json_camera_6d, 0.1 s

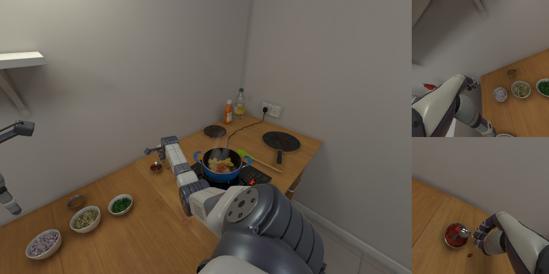R -247 130 962, -8 79 61, -47 -56 68, 2, tips 15 39 125, 24 55 125, 6 55 126, -11 43 57, -22 41 52. L -468 144 385, 0 84 55, 89 25 -38, 96, tips 15 12 123, 21 -106 124, 4 -106 125, -13 -107 122, -28 -104 102. Base. Head -63 33. Camera 1498, 0 -84 -55
{"right": {"position": [-0.247, 0.130, 0.962], "rotation": [-0.877, 0.237, -0.417, -0.474, -0.565, 0.676], "gripper": 0.002, "thumb": [0.015, 0.039, 0.125], "index": [0.024, 0.055, 0.125], "middle": [0.006, 0.055, 0.126], "ring": [-0.011, 0.043, 0.057], "little": [-0.022, 0.041, 0.052]}, "left": {"position": [-0.468, 0.144, 0.385], "rotation": [0.454, -0.487, 0.746, 0.891, 0.247, -0.381], "gripper": 0.096, "thumb": [0.015, 0.012, 0.123], "index": [0.021, -0.106, 0.124], "middle": [0.004, -0.106, 0.125], "ring": [-0.013, -0.107, 0.122], "little": [-0.028, -0.104, 0.102]}, "base": [0.000, 0.000, 0.000], "head": [-1.098, 0.577]}

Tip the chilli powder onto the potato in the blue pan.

{"right": {"position": [-0.247, 0.130, 0.962], "rotation": [-0.878, 0.237, -0.417, -0.474, -0.565, 0.676], "gripper": 0.000, "thumb": [0.015, 0.048, 0.122], "index": [0.023, 0.052, 0.124], "middle": [0.005, 0.050, 0.123], "ring": [-0.011, 0.043, 0.057], "little": [-0.021, 0.041, 0.052]}, "left": {"position": [-0.468, 0.144, 0.385], "rotation": [0.455, -0.487, 0.746, 0.891, 0.248, -0.381], "gripper": 0.096, "thumb": [0.015, 0.012, 0.123], "index": [0.021, -0.106, 0.124], "middle": [0.004, -0.106, 0.125], "ring": [-0.013, -0.107, 0.122], "little": [-0.028, -0.104, 0.102]}, "base": [0.000, 0.000, 0.000], "head": [-1.097, 0.577]}
